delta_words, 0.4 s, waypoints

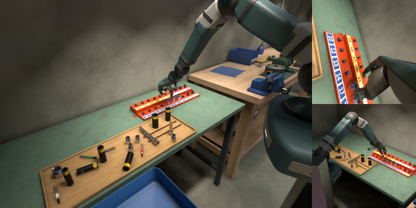R 53 456 926, 17 93 33, -88 0 47, 29, tips 15 16 124, 15 77 126, 6 44 74. Base. Camera 554, -1 49 87, 100 3 0

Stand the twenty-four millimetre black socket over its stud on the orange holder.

R left 51 up 31 near 151 tipnear 9 ccw 1 tipleft 5 open 1t500500500i500500500m500500500 B500500500
